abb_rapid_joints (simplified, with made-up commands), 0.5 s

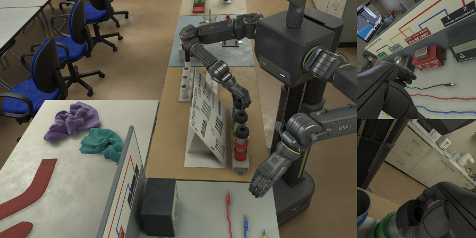R joints 73 44 -91 133 98 -58 -44, 266 -32 191, -1 4 -100, -57 82 4, 36, tips 18 14 105, 17 62 105, 3 63 105, -12 55 102, -23 56 92. L joints 125 72 -119 88 90 -59 16, 561 442 355, 0 0 -100, -100 0 0, 81, tips 13 10 103, 18 -89 104, 3 -90 105, -11 -90 102, -24 -88 86. Torso joints 766. Base. Camera 1013 830 1140, -32 -66 -67, -86 50 -8
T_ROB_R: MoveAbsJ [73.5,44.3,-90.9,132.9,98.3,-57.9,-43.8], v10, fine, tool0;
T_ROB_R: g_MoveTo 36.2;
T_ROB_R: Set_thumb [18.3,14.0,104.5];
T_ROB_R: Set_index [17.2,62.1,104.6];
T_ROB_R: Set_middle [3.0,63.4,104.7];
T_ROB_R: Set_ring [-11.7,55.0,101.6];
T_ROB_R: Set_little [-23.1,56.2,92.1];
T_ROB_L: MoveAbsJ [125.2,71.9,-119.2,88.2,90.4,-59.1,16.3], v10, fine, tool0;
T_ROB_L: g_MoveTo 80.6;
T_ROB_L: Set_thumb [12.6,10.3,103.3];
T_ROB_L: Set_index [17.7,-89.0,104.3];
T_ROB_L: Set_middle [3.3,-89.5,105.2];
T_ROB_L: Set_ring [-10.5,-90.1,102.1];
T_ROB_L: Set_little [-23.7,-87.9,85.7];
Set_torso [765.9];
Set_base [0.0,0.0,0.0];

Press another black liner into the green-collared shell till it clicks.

T_ROB_R: MoveAbsJ [73.6,44.2,-90.6,133.0,98.3,-58.2,-43.5], v10, fine, tool0;
T_ROB_R: g_MoveTo 23.1;
T_ROB_R: Set_thumb [17.8,56.2,87.6];
T_ROB_R: Set_index [17.1,39.3,98.4];
T_ROB_R: Set_middle [3.7,48.4,101.3];
T_ROB_R: Set_ring [-10.5,50.3,100.2];
T_ROB_R: Set_little [-23.0,56.1,92.1];
T_ROB_L: MoveAbsJ [125.4,72.1,-119.1,88.3,90.4,-59.3,16.3], v10, fine, tool0;
Set_torso [764.4];
Set_base [-0.2,0.0,0.0];
